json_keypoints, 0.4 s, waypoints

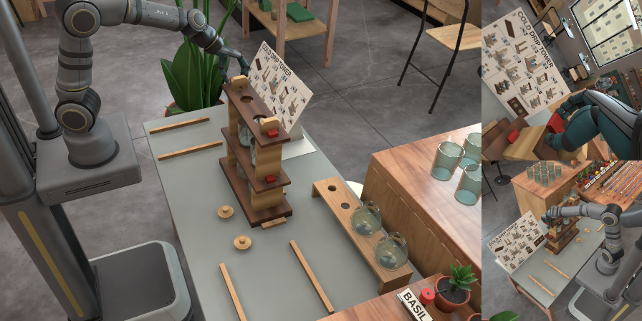R 524 39 346, 1 -23 -97, 100 0 1, 37, tips 13 15 104, 18 64 105, 4 64 105. Base. Camera 173 -1024 1011, 24 70 -67, 94 -34 -3
{"arm": {"points": [522.7, 66.7, 462.5, 495.8, 39.0, 345.4, 552.3, 38.8, 346.2], "thumb": [12.9, 14.7, 104.0], "index": [18.3, 63.7, 105.2], "middle": [3.8, 63.9, 104.8]}, "base": [0.0, 0.0, 0.000]}

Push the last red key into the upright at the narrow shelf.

{"arm": {"points": [521.7, 72.1, 483.7, 483.8, 48.8, 365.3, 563.8, 42.3, 368.2], "thumb": [12.9, 0.6, 104.0], "index": [17.7, 77.8, 105.2], "middle": [3.7, 78.0, 104.8]}, "base": [0.0, 0.1, 0.000]}
